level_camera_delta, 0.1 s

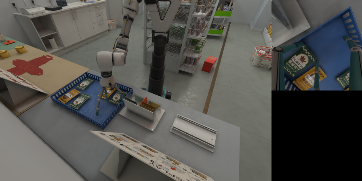R -180 596 531, -6 99 -13, -100 -6 2, 132, tips 0 -63 199, 95 55 195, -38 22 199. Base. Camera 617, -2 68 74, 100 3 0

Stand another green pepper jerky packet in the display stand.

R500500500500500500480t500507500m509495500 B500500500
